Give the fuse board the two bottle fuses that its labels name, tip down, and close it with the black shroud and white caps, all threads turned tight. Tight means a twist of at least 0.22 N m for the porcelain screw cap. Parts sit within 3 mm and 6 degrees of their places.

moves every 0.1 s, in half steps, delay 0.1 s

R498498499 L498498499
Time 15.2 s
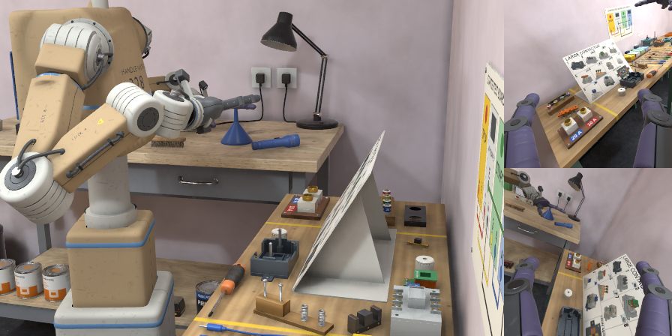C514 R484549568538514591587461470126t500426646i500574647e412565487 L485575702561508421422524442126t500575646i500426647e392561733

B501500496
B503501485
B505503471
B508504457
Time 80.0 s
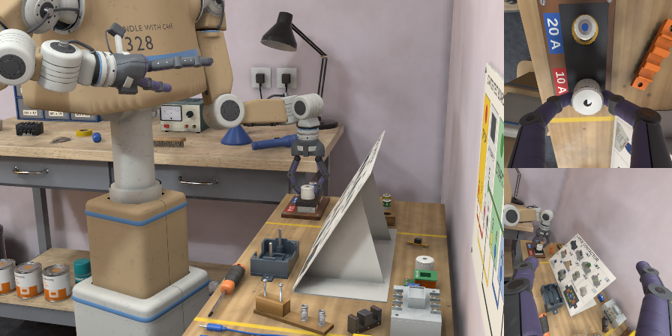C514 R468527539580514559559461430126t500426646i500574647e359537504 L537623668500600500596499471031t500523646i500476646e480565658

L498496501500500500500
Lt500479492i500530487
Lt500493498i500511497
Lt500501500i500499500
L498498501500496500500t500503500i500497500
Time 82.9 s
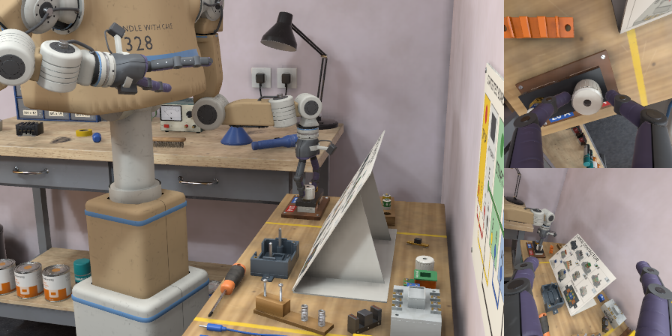C514 R467527539580514559559461430126t500426646i500574647e360537504 L537622668500600500453500412046t500532646i500469646e471567675

L499498502500382500500
L498498501500384500500
L498498501499382502500
L499498502499384502500
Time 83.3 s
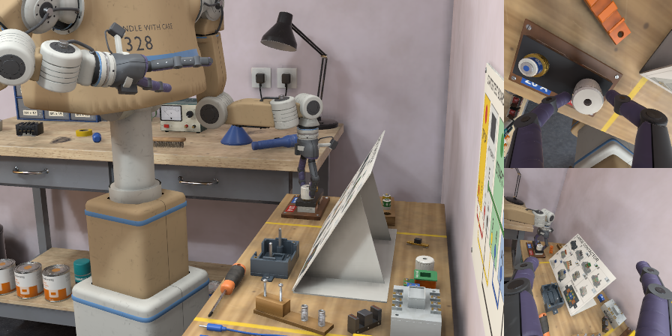C514 R467527539580514559559461430126t500426646i500574647e360537504 L537622668500600500537500407046t500532646i500469646e473566678

L499498502500386500500
L499498502500384500500
L499498502499384502500
L499498502499382502500
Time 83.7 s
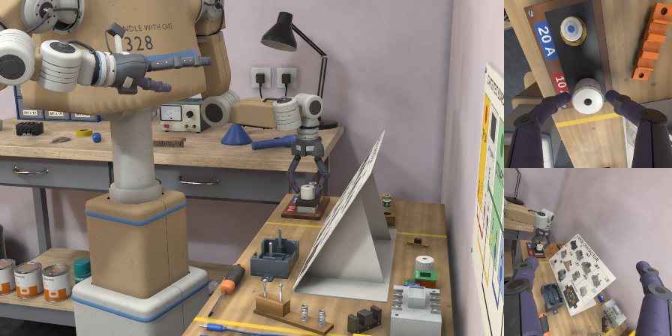C514 R467527539580514559559461430126t500426646i500574647e360537504 L537622668500600500594500467046t500532646i500469646e477566681

L499498502500392500500e515496505
L498498501500432500500
hold
hold
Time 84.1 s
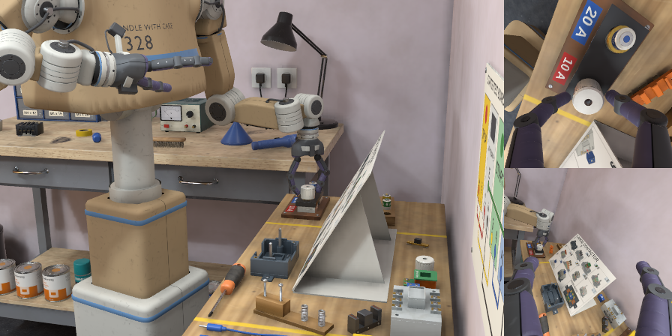C514 R467527539580514559559461430126t500426646i500574647e360536504 L537622668501600500596499529046t500532646i500469646e481565682

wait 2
Lt500495500i500506500
L499498502i500510500
Lt500495500i500505500
L499498502500508500500t500495500i500505500
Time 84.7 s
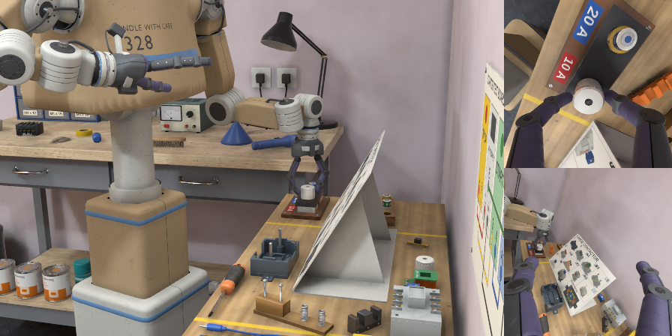C514 R467527539580514559559461430126t500426646i500574647e360536504 L537622668500600500596500529036t500528646i500475647e481565683

L499500502500546500500t500494499i500508498
L499500502500586500500t500483494i500526490
L498498501500606500500t500472488i500541479
L499498502500610500500t500470486i500544476
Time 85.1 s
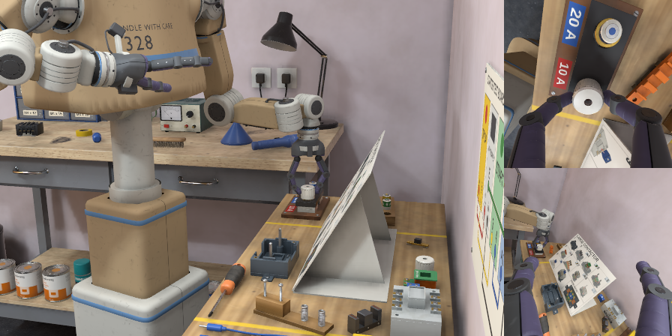C514 R467527539580514559559461430126t500426646i500574647e360536504 L537622668500600500599500487032t500525646i500476646e478565681

L499498502499612498500t500470486
L499498502499610498500t500471487i500542478
L499498502501610498500t500472487i500541478
L499498502501608498500
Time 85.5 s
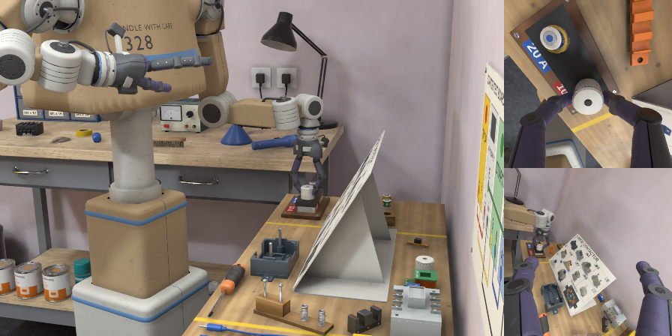C514 R467527539580514559559461430126t500426646i500574647e360536504 L537623668500600500566500425031t500524646i500477646e475566678

L499498502500610500500
L500498500498610499500
L500498500499610498500
L498496499499608498500
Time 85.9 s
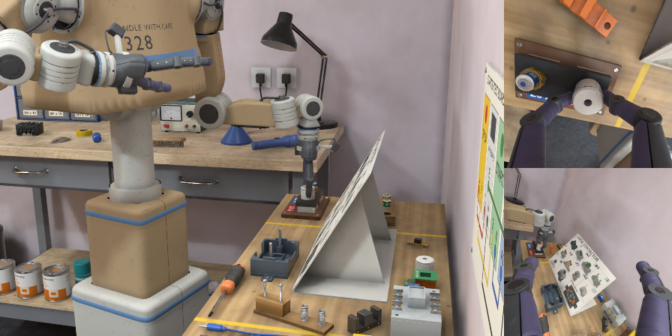C514 R467527539580514559559461430126t500426646i500574647e360536504 L537623668500600500492500400031t500524645i500477646e472566676

L500496500501610498500
L500498500500612500500
L498498499500610500500i500542477
L498498499500608500500
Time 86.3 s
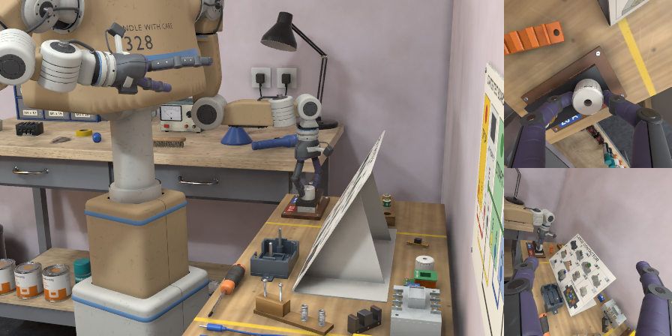C514 R467527539580514559559461430126t500426646i500574647e360536504 L537623668500600500416500445031t500524645i500477646e470567673

L498496499500610500500
L498496499498612499500
L498498499498608499500
L498498499500612500500
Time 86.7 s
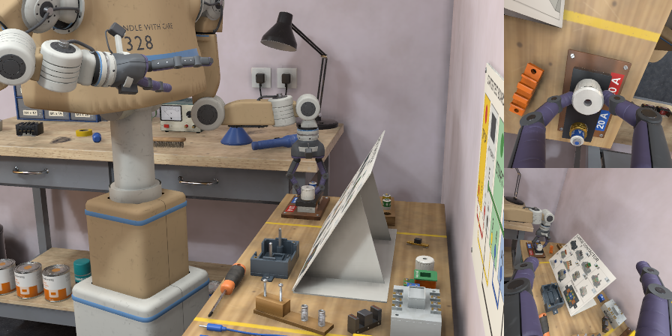C514 R468527539580514559559461430126t500426646i500574647e360536504 L537623668500600500402501522031t500524645i500477646e469567669

L498496499502610501500
L498496499500612500500
L498498499500610500500
L498498499500612500500
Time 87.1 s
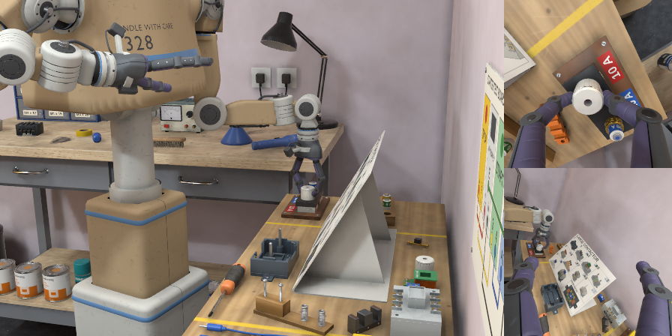C514 R468527539580514559559461430126t500426646i500574647e360536504 L537623668500600500440500580031t500524645i500477646e470566667

L496496499500610500500
L496496501500610500500
L498498501500610500500
L498498501500608500500
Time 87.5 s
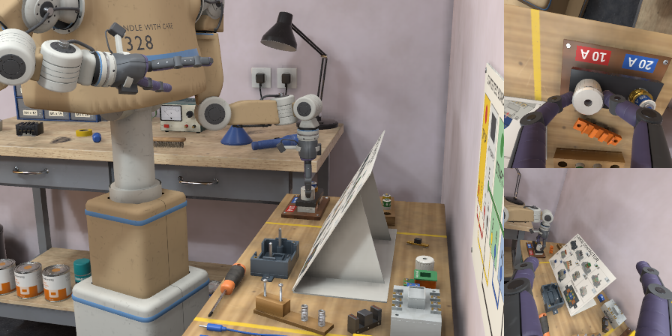C514 R468527539580514559559461430126t500426646i500574647e360536504 L537623668500600500517500598031t500524645i500477646e472566664

L498496501501608498500
L498496501501610498500
L498498501500610500500
L498498501500612500500
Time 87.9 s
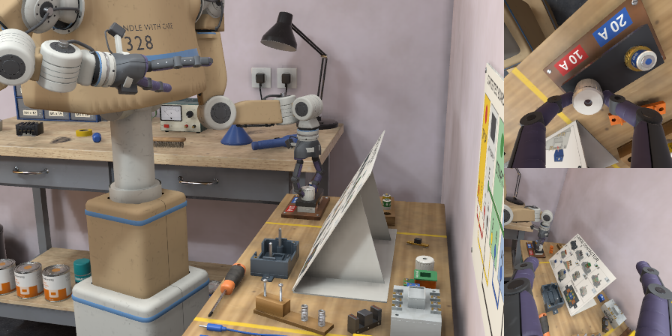C514 R467527539580514559559461430126t500426646i500574647e359536504 L537623668501600500583500556031t500524645i500477646e475566662

L498496499501612498500t500471487i500543476
L498498499501606498500t500469486e507500496
L500498508502568501500i500544475
hold
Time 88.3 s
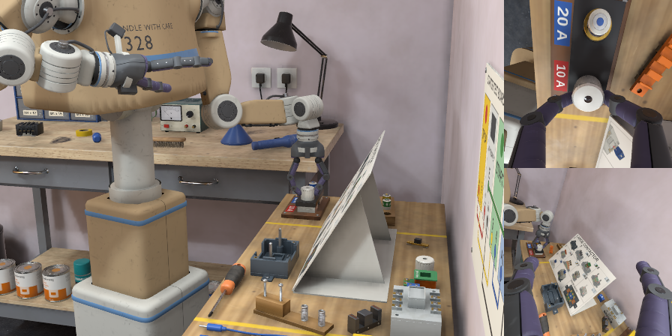C514 R467527539580514559559461429126t500426646i500574647e359536504 L537623667500600500598499482031t500524645i500477646e478565660

hold
Lt500471487i500542477
Lt500478492i500533485
Lt500492498i500512497
L502498509501502498500t500501500i500499500
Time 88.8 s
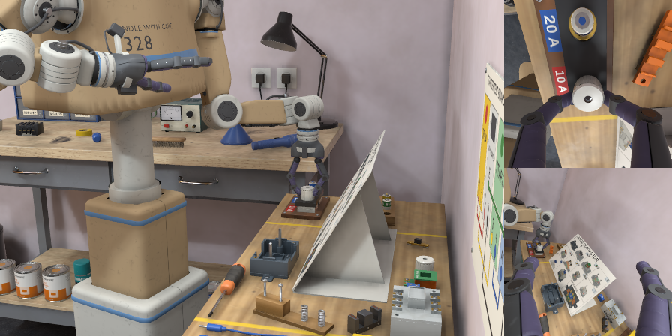C514 R467527539580514559559461429126t500426646i500574647e360537504 L537623667500600499595500470030t500524645i500477646e479565659

Lt500503500i500497500
L502494509t500505500i500496500
L500478506500498500500t500508500i500492500
L499462502t500507500i500492500
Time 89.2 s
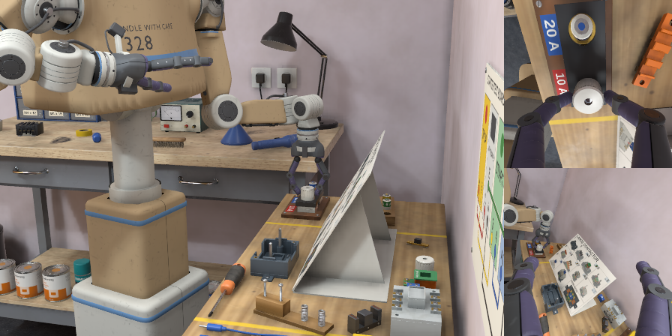C514 R467527539580514559559461430126t500426646i500574647e360537504 L537622668500600500595500469042t500530646i500472647e479564657

L501458498501494498500t500503500i500495500
L510458495503488497500i500499500
L531458488505468491500
L549460481505450483500
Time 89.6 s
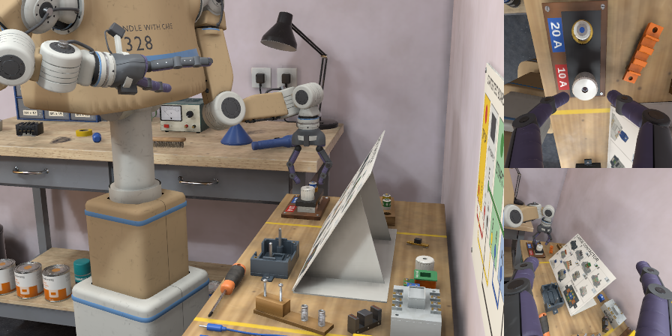C514 R467527539580514559559461429126t500426646i500574647e360536504 L539614667503600501597498476050t500534646i500467647e480563651

L550458473503442474500
L540452464499442468500
L521442456490446462500
L504434451486452456500
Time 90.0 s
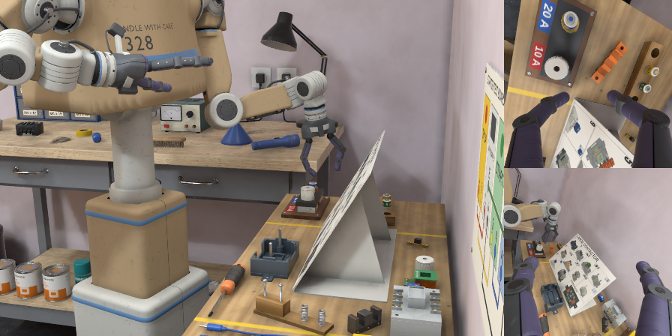C514 R467527539580514559559461430126t500426646i500574647e360536504 L549604660521598507596478516049t500533646i500467647e480564655

L490426447482460453500
L484428447480468455500e458512565
L483442459483478464500e478510569
L483460472486486475500
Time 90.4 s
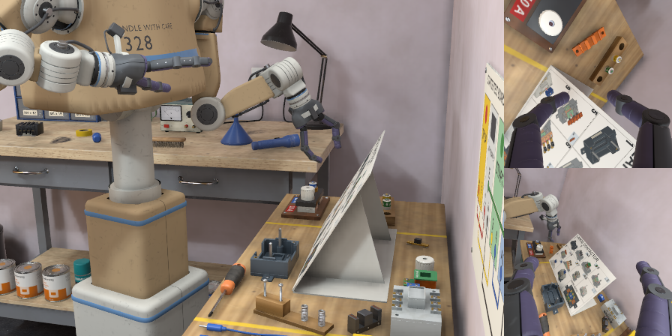C514 R467527539580514559559461430126t500426646i500574647e360536504 L548589648550586506576453545049t500533646i500468647e470566663

L492478485491494487500
hold
hold
hold
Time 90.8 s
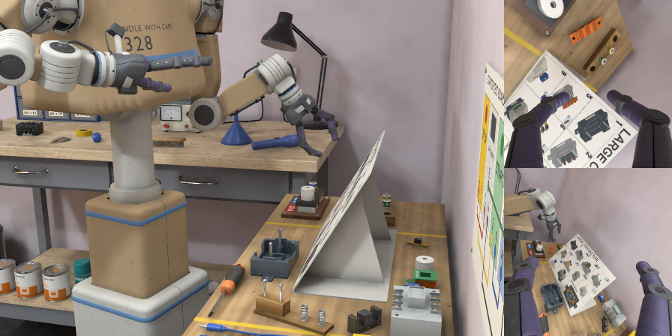C514 R467527539580514559559461429126t500426646i500574647e360537504 L547585645557582504570449550049t500533646i500468647e469567669

hold
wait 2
L499500504
hold
L499498504
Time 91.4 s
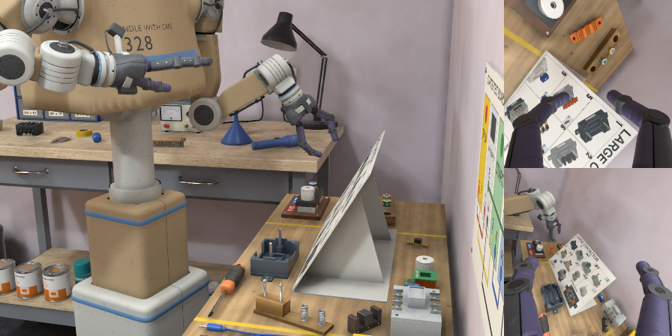C514 R467527539580514559559461429126t500426646i500574647e360537504 L547586645557582504570449550049t500533646i500468647e469567669

hold
hold
B500500501
B500501506
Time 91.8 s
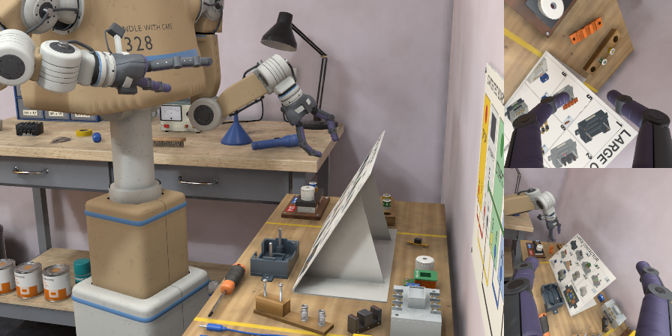C514 R467527539580514559559461430126t500426646i500574647e360537504 L547586646557582504570449550049t500533646i500468647e469567669

B500501513
B501502520
B501502528
B501503535
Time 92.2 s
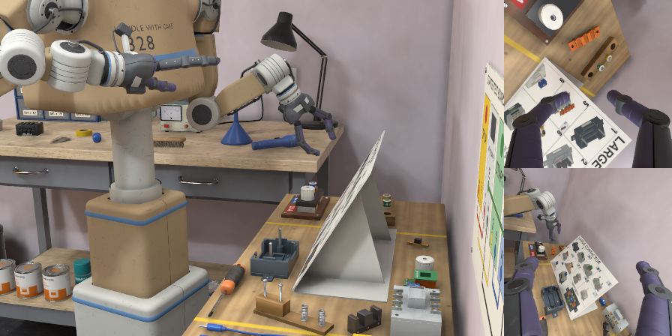C514 R471527541577514562562461432126t500426646i500574647e364537502 L545586651557582507568449553049t500533646i500468647e467567670

B500503541
B500504547
L497498503 B501505554
B501505559
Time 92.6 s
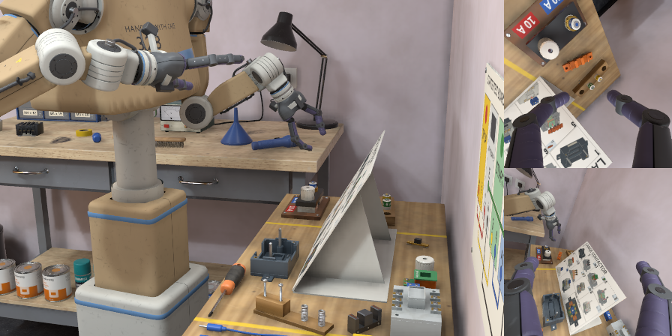C514 R481527549568514572570461441126t500426646i500574647e378537496 L541586667555582514560449561049t500533646i500468647e461567676

B501505564
B501506568
B502507574
B501507578
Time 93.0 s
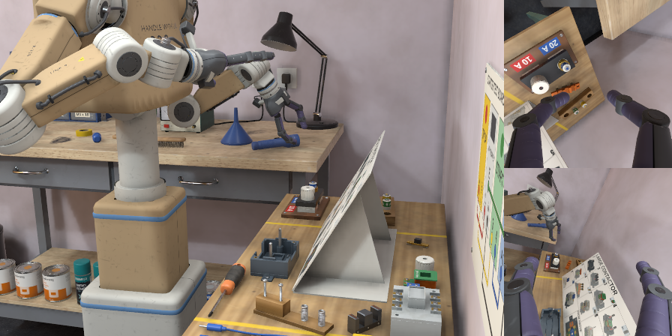C514 R494527562553514584580461455126t500426646i500574647e402537491 L530586690552582524547449572049t500533646i500468647e451567683

B501507579
B501507581
B501507585
B501507585
